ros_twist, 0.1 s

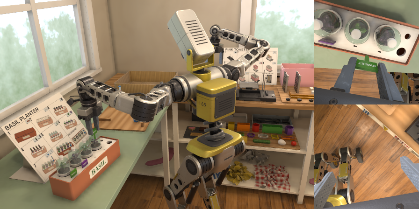R 281 -350 1116, 0 0 -100, 0 -100 0, 110. L 129 550 1025, 0 -1 -100, 50 -86 1, 35. Base. Camera -924 927 1583, 76 -52 -39, -58 -81 -6

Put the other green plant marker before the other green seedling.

right_twist: {linear: {x: 0.000, y: 0.000, z: 0.000}, angular: {x: 0.00, y: 0.00, z: 0.00}}
right_gripper: {position: 0.110}
left_twist: {linear: {x: -0.050, y: 0.051, z: -0.174}, angular: {x: -0.01, y: 0.02, z: -0.03}}
left_gripper: {position: 0.024}
cmd_vel: {linear: {x: 0.000, y: 0.000}, angular: {z: 0.00}}
